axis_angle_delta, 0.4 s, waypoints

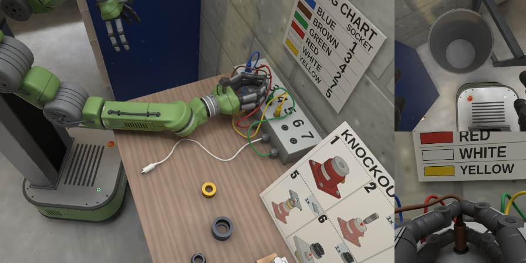R 775 -89 103, 85 52 6, 52 -85 -1, 0, tips 17 -5 147, 18 6 147, -18 12 146, -18 -12 146. L 326 188 8, 34 -1 -94, -6 -100 -1, 126, tips 18 74 147, 18 -74 147, -18 -74 147, -18 74 147. Camera 633 -720 777, -3 56 -83, 100 8 2

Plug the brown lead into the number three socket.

right position: -0.2 -0.1 -2.3; rotation: -0.26 0.96 -0.02 1.0; thumb: 0.1 2.6 -1.7; index: 0.0 -3.7 -2.6; middle: 0.0 -3.4 -2.1; ring: 0.0 3.5 -2.2
left position: 0.0 0.0 0.0; rotation: 0.22 0.50 -0.84 0.1
